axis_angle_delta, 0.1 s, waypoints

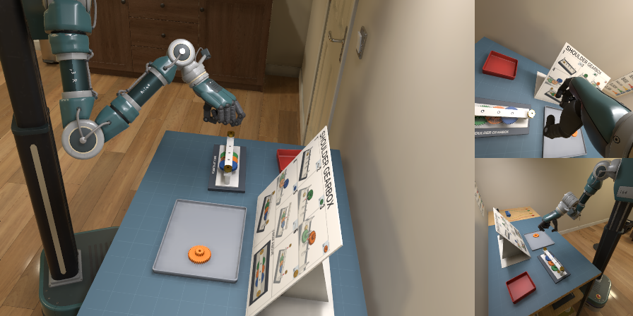R 416 -316 207, 9 -10 -99, 72 -68 13, 26, tips 16 18 106, 17 74 107, 6 43 75, -10 40 66, -21 39 60. Base. Camera 85 -1275 801, 30 77 -57, 94 -32 7

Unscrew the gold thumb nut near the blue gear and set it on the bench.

position: 0.5 -0.7 -0.5; rotation: 0.17 0.06 -0.98 26.8; gripper: 1.7; thumb: 0.0 0.5 0.0; index: 0.0 -0.5 -0.1; middle: 0.0 0.0 0.0; ring: 0.0 0.0 0.0; little: 0.0 0.1 0.0
